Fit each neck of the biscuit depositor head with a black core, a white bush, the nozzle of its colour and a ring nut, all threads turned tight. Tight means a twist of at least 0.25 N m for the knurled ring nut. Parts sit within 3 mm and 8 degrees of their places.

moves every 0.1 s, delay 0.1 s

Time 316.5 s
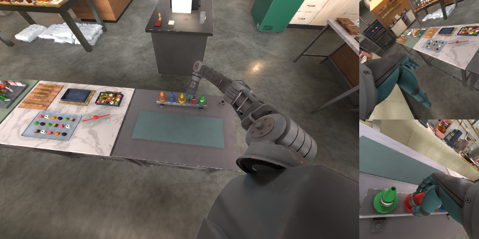C562 R522682399499600501452500412048t515515624i523578625m507579625r490540566e565610344 L378596220499600500587501451096t515512623i521394624m504394625r487393622e425599137 E440562

hold
hold
hold
Rt500505500i500495500m500495500
R500501499
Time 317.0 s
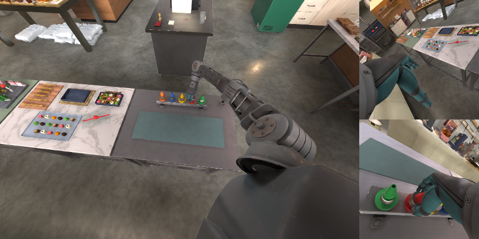C562 R522682399500600501456501410048t515515624i523578625m507579625r490540566e564610344 L378596220499600500587500451096t515512623i521394624m504394625r487393622e425599137 E440562

R500501499500501500500t500505500i500495500m500495500
R500500500500502500500t500499500i500495500m500495500
R500500500500504500500t501504500i500498500m500498500
R500500500500509500500t501515497i499493498m500494498r500500498
R500501500500524500500t502526494i499490498m499490497r500500497
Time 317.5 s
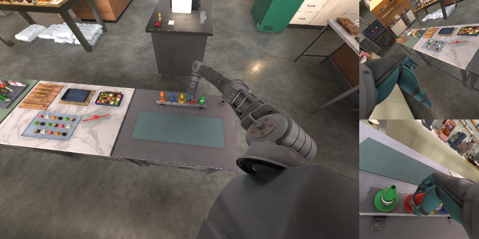C562 R522682398500600501453501412041t515517625i524573626m507573626r490540566e565610344 L378596220499600500587500451096t515512623i521394624m504394625r487393622e425599137 E440562

R500501500500539500500t503528493i499487497m499488496
R500500500500547500500t503529492i498486497m499487496r500500497e550510478
R500500500500549501500r500500497
R500500500501550501500i498486497
R500500500501550500500t504528492r500500497
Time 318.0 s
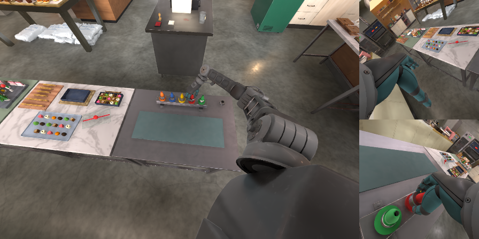C562 R522683398500600501408501461038t514519624i524572625m506572625r490541562e586614336 L378596220500600500587500451096t515512623i521394624m504394625r487393622e425599137 E440562

R499500500500548500500e532505473
R499500500501545501500e521514471
R500500500501543501500r500501498e513516472
R500500500501541500500
R499501500500541500500e496523476
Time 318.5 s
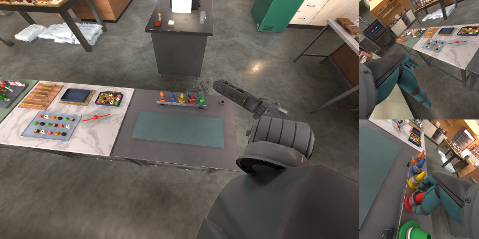C562 R521682398500600501411499545037t514520624i524572625m505573625r490541558e601619321 L378596220500600500587500451096t515512623i521394624m504394625r487393622e425599137 E440562

R499501500500543500500t505527493r500501498
R499500500501547500500
R500500500501549499500
R500501500500550499500
R499501501500551499500i497484496r500501500
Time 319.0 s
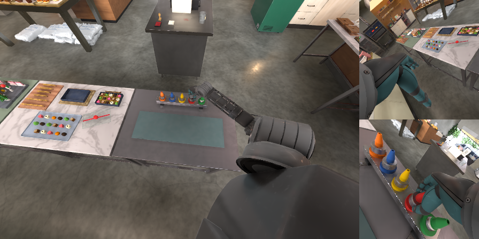C562 R522683398499600501473498596037t515520624i524573626m505572625r490542556e592635307 L378596220499600500587500451096t515512623i521394624m504394625r487393622e425599137 E440562

R499500500500551499500
R499500500500551499500
R500500500500551498500e442505509
R500500500500551498500
R499500500500550499500
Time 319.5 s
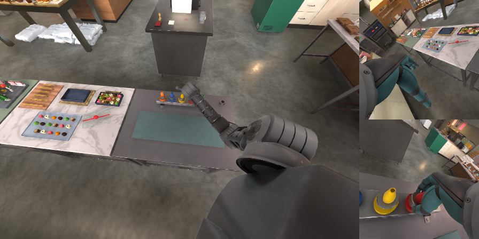C562 R522683399499600502562500579038t516519624i523572625m505571625r490543556e563644305 L378596220499600500587500451096t515512623i521394624m504394625r487393622e426599137 E440562

R499500499500534499500
R499500500499514499500t502528492i499485496m501488496
hold
hold
Rt501524494i498488497m500490497
